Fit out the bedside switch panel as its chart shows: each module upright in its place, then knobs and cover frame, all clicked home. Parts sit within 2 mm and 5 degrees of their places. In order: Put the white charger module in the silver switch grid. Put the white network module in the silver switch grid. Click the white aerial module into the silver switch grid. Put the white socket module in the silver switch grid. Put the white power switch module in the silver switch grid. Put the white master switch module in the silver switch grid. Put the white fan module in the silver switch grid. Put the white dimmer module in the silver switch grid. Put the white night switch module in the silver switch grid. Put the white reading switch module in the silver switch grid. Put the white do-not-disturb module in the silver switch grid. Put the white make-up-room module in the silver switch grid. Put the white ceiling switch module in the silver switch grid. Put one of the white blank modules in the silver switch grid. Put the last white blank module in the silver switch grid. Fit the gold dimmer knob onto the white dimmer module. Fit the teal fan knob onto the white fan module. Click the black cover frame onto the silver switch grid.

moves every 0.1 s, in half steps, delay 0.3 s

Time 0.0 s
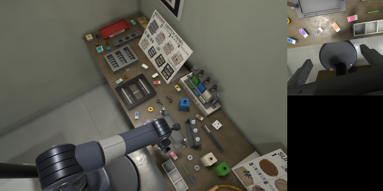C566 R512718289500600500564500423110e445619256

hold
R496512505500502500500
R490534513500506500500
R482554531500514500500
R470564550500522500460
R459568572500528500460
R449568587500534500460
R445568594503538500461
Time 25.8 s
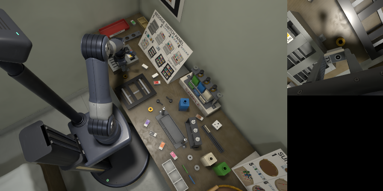C566 R460754422500600500533500406044e452634363

R522502541502418501500
R520504540500420500500
R521504538501420498500
R521504538501420498500
R521504538500420500500
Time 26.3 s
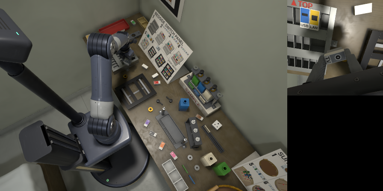C566 R466755433500600500589500455044e455640369

R521506538500422500500
R519506532502432501500
R515504526502442501500
R510502517501460498500
R506502509501478498500
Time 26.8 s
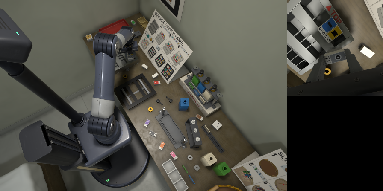C566 R472757444500600500596500526044e458647376

R502500504500488500500
R502500501
hold
hold
hold
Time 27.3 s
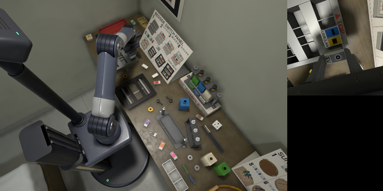C566 R474758448500600500586500552044e459651379

R500510500
R498524503
R498534503
R498536499
R500536497
R500536497
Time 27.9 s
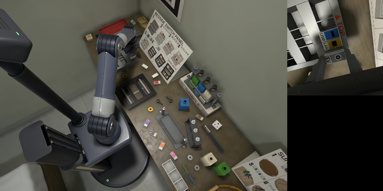C566 R474763449500600500586500552044e460654381

R501500498
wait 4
R500498500500500500510
R500498500500500500509
R500500497
R500498497
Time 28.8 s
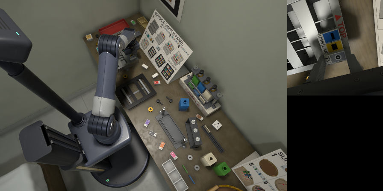C566 R474766449500600500586500551044e460655382

hold
R500488497
R500476497
R500470497
R500474497
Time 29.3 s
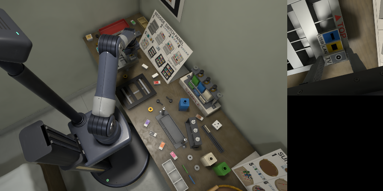C566 R474766449500600500586500551053e460656382

R501482498
hold
hold
R500500497501500498467
hold
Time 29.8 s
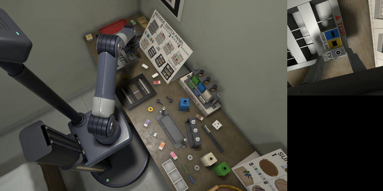C566 R474760449500600500586500551053e460653380

hold
R500498497
hold
hold
hold
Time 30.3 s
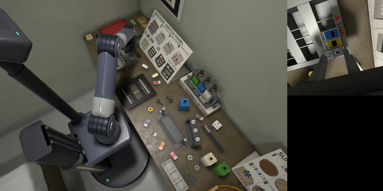C566 R474760449501600500586499551034e459652380

hold
R500512497
R500524497
R500526497
R501516498
R501514498
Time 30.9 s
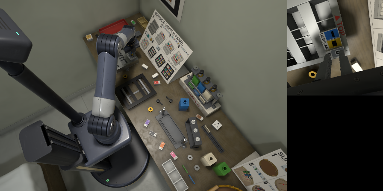C566 R474761449501600500586499551020e459653380

R501520498
R501524498
R501522498
R501510498
R501502498
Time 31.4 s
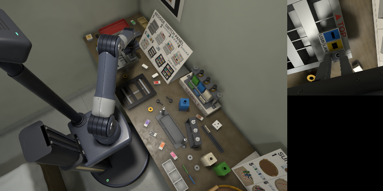C566 R474765448501600500586499551020e460655382

R501500498
hold
hold
R507494488
R515488474
R526482452500498500500
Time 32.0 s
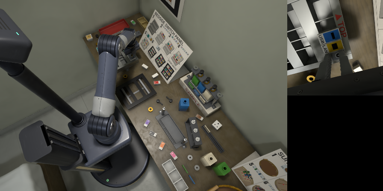C566 R474766448500600500586500551020e460655382

R536478432500498500537
R549476412500498500500
R561474396500498500500
R567472391500498500500
R568470393500496500500
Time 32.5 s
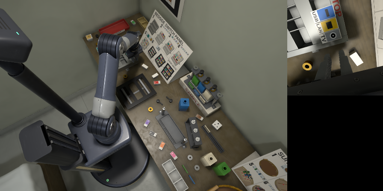C566 R480762437500600500585500552024e462648376

R571470396
R573472400
R579470399498498499500
R580468400498496499500
R581470406500496500500
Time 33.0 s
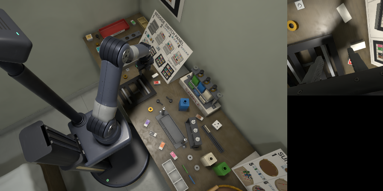C566 R499755408500600501584500554057e470635358

R585470407
R587472411498498499500
R588472413498496499500
R593474417
R597474418498498499500
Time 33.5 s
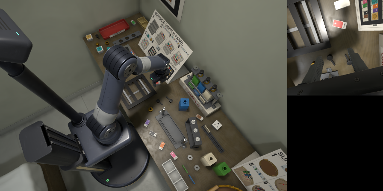C566 R521746382500600501583500556057e477628341

R597478421498496499500
R599482425
R601486429498498499500
R603490430498498499500
R607496431498498499500
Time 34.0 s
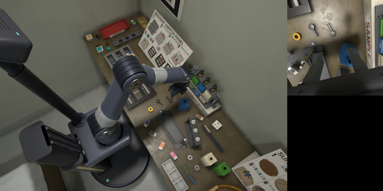C566 R549740357500600501581500559057e489629329

R608504433500496500500
R610514437
R607524441498498499500
R610532443498498499500
R608538449500498497500
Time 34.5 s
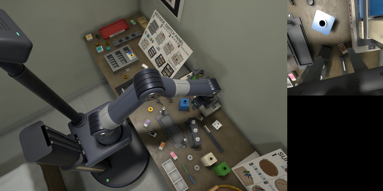C566 R578740339499600501579500561057e506640322

R595550457501498498500
R582562464501498498500
R558568476
R532566487
R512550497
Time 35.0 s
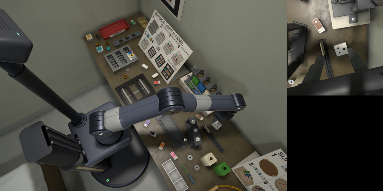C566 R603750327499600500578501563057e523660318

R503536500
R499520502
R499510502
hold
R497500500
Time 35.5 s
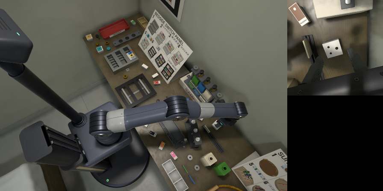C566 R610765324499600500578500563057e531676316

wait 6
R497498500
hold
hold
hold
R496512499500498500500
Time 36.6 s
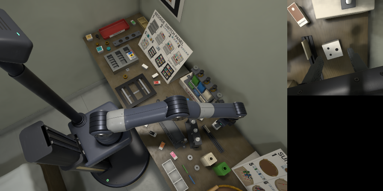C566 R610766324500600500578500563057e531677317

R492526497
R491536496
R492536497498498499500
R496528499
R498514499500500500460
R498506499500500500460
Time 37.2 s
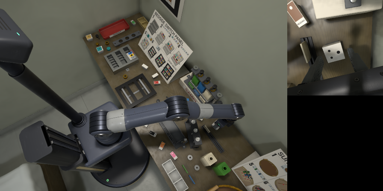C566 R609770324500600500577500564057e531678317

R498502499500500500460
R497500500500500500460
R497500500500500500490
R497500500500500500490
R498500499500500500490
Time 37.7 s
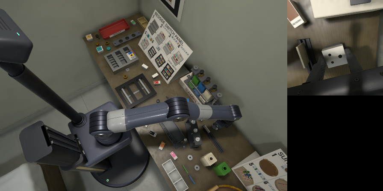C566 R608775323500600500577500564044e532680317

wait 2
R498476499
R497450500
R488420503
R473408510
R453404520500502500500
R430416530
